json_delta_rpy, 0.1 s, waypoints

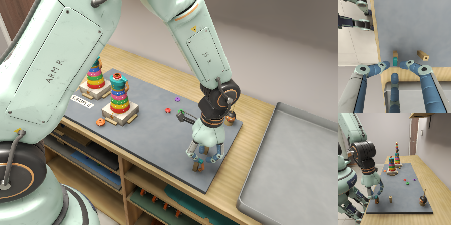R 352 -240 105, 0 0 -100, 87 -50 0, 26, tips 0 -21 146, 18 11 146, -18 10 146. Base. Camera -107 -354 678, 66 35 -67, 52 -85 7

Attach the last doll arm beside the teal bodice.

{"arm": {"position": {"x": 1.0, "y": -0.1, "z": -8.0}, "grip": 0.19, "index": {"index_x": -0.1, "index_y": 0.0, "index_z": 0.0}, "middle": {"middle_x": -0.1, "middle_y": 0.1, "middle_z": 0.0}}, "base": {"forward": 0.4, "left": -0.7, "turn_left": 0.0}}
